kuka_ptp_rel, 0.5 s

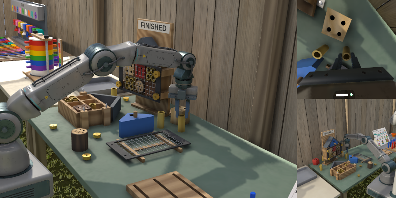R joints 15 54 9 47 -8 79 -48, 728 -132 72, 1 -1 -100, 64 -76 1, 27. Torso joints 361. Base. Camera -269 -1219 597, 58 76 -30, 80 -60 3

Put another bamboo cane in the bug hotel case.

PTP_REL {A1 -0.04, A2 -0.31, A3 0.03, A4 -0.93, A5 0.04, A6 1.22, A7 -0.09}
GRIP(22.9)
